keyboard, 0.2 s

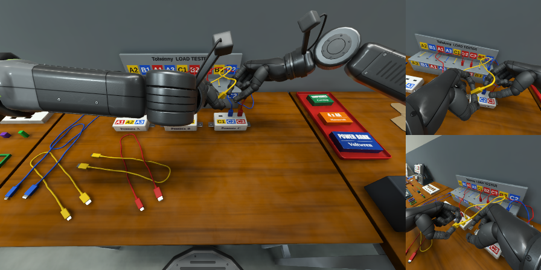R 87 249 359, -64 70 -30, -42 0 91, 10, tips 15 29 124, 15 65 125, 7 44 74, -10 40 66, -21 39 59. L 46 258 338, 64 70 30, 42 0 -91, 0, tips 18 -36 106, 22 -54 107, 7 -45 63, -10 -43 56, -22 -41 51. Base. Head 0 36. Camera 423, 0 76 64, 100 0 0

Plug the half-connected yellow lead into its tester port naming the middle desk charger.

R> x1
